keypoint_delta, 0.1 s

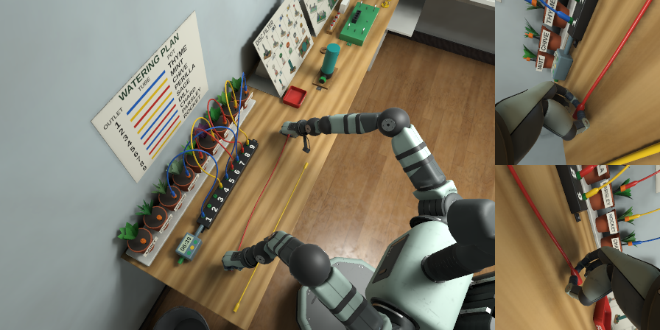R 171 1134 771, 11 94 31, -93 -1 36, 2, tips 15 28 90, 16 48 92, 5 37 54, -9 35 48. L -63 1136 212, -11 94 -32, 95 1 -31, 1, tips 15 -29 90, 16 -48 92, 5 -37 54, -8 -35 48. Base. Camera 1151, -1 88 48, 100 1 0

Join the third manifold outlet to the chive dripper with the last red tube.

R505483504485504492494503489t501503499i500497498m500500500r500501499 L500484494494504513503504511t501497498i501505497m500499499r500500499 B500500500
